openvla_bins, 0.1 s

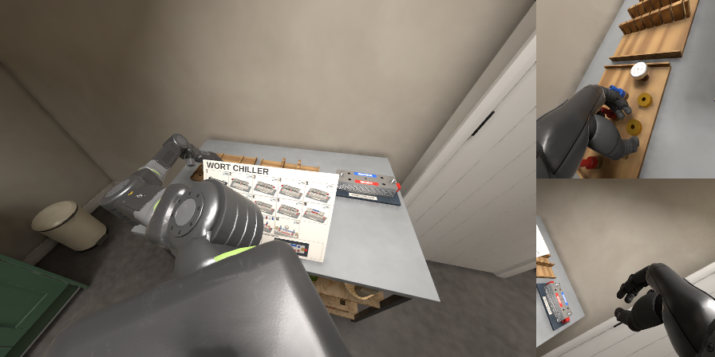R 448 19 121, 17 5 98, -42 -90 12, 14, tips 15 32 124, 24 61 126, 6 62 125, -10 40 66, -21 39 60. L -249 -23 850, 4 71 71, -84 41 -36, 39, tips 15 -20 124, 24 -74 125, 6 -74 125, -10 -40 66, -22 -39 60. Base. Head 67 44. Camera 624, -4 -70 -71

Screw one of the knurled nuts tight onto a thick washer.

128 128 128 128 128 128 37 128 128 128 128 128 128 128 128 128 128 128 128 128 128 128 128 130 131 128 128 128 103 128 128 128 128 128 128 128 128 128 128 128 128 128 128 128 128 128 128 128 128
